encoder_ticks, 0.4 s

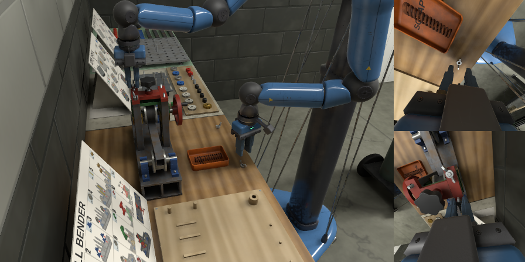R joints -18 47 55 0 -102 -66, 662 -32 297, 0 -1 -100, 99 -11 1, 15. L joints -22 -17 104 0 -87 -50, 308 126 75, 0 0 -100, -95 -32 0, 29. Torso joints 845. Base. Camera 692 954 758, -21 -80 -56, -97 24 1
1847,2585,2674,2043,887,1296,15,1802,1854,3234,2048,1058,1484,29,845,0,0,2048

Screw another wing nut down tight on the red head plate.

1847,2585,2660,2043,901,1296,0,1803,1854,3233,2048,1058,1484,29,845,0,0,2048
